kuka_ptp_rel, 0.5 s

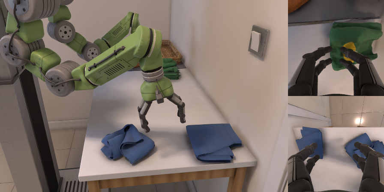R joints 26 -28 75 76 127 146 -82, 442 -351 926, 21 -1 -98, -98 1 -21, 95, tips 19 -56 147, 18 55 147, -18 56 146, -18 -56 147. L joints 31 -6 39 87 142 135 -85, 487 387 867, 30 -5 -95, 94 -14 30, 20, tips 18 18 146, 18 -18 147, -18 -18 146, -18 18 146. Torso joints 687. Base. Camera 308 -978 1336, 10 89 -45, 99 -12 -1

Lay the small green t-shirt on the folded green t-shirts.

R: GRIP(95.8)
L: PTP_REL {A1 -3.57, A2 3.13, A3 2.26, A4 -3.27, A5 -8.15, A6 5.24, A7 7.29}
L: GRIP(20.1)
